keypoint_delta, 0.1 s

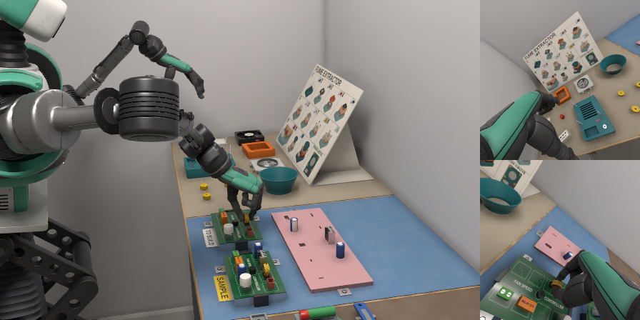R -8 568 1171, 0 100 0, 99 0 13, 0, tips 15 35 124, 16 56 126, 7 45 63, -10 43 56, -22 41 51. L -190 389 1623, 0 100 0, -95 0 -32, 96, tips 15 12 123, 21 -106 124, 4 -106 125, -13 -107 122, -28 -104 102. Base. Camera 622, -1 35 94, 100 4 0

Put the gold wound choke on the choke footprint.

R500505501505501499496501497t501513496i502487495m500500500r500500500l501499501 L500500500 B500500500
